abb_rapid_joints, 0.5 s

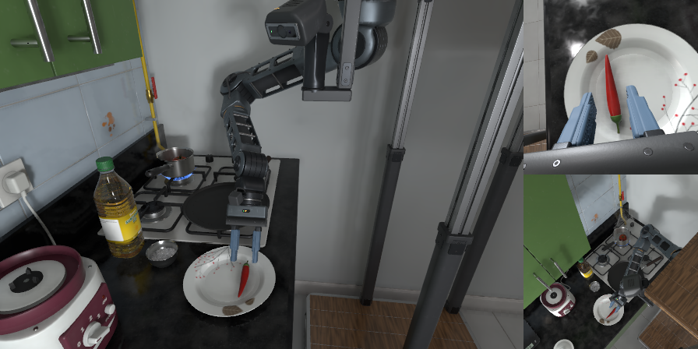R joints 26 71 -126 126 -146 41 31, 567 326 922, 0 61 -79, 100 1 0, 40. Torso joints 489. Camera 447 864 1424, 12 -88 -46, -99 -13 -2
MoveAbsJ [26.2,71.4,-125.9,125.6,-146.4,40.5,30.9], vmax, fine, tool0;
g_MoveTo 39.9;
Set_torso [488.9];

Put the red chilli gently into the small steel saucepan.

MoveAbsJ [26.7,66.2,-127.2,120.4,-147.8,39.4,27.4], vmax, fine, tool0;
g_MoveTo 36.9;
